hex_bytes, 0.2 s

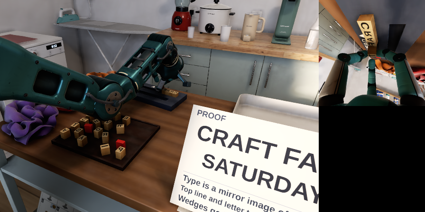R 7 343 840, -27 77 58, -93 -5 -36, 19, tips 0 -19 152, 18 11 152, -12 7 150. Base. Camera 406, 1 47 88, 100 -2 0

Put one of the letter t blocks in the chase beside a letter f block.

8477FA85480D7FE80EF81800800800800800800800800800800800800
